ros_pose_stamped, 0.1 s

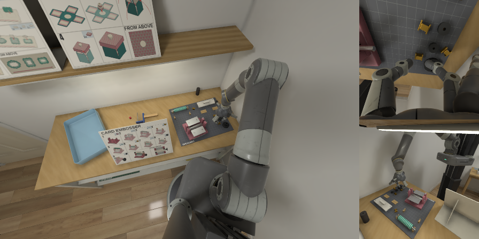R 588 43 62, -9 -11 -99, 70 -72 1, 30, tips 0 -28 176, 30 125 157, 0 25 178, -30 125 157. Base. Head 20 61. Camera 2 179 977, 46 17 -87, 35 -94 0
pose: {position: {x: 0.5879, y: 0.0427, z: 0.0618}, orientation: {x: 0.924, y: 0.376, z: -0.062, w: 0.032}}
gripper: {position: 0.0299}
thumb: {thumb_x: 0.0000, thumb_y: -0.0278, thumb_z: 0.1760}
index: {index_x: 0.0303, index_y: 0.1247, index_z: 0.1569}
middle: {middle_x: 0.0000, middle_y: 0.0254, middle_z: 0.1782}
ring: {ring_x: -0.0303, ring_y: 0.1245, ring_z: 0.1572}
base: {forward: 0.0000, left: 0.0000, turn_left: 0.000}
head: {pan: 0.353, tilt: 1.058}

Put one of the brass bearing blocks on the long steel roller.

pose: {position: {x: 0.5886, y: 0.0418, z: 0.0599}, orientation: {x: 0.926, y: 0.370, z: -0.060, w: 0.033}}
thumb: {thumb_x: 0.0000, thumb_y: -0.0281, thumb_z: 0.1760}
index: {index_x: 0.0303, index_y: 0.1248, index_z: 0.1568}
middle: {middle_x: 0.0000, middle_y: 0.0252, middle_z: 0.1781}
ring: {ring_x: -0.0303, ring_y: 0.1240, ring_z: 0.1577}
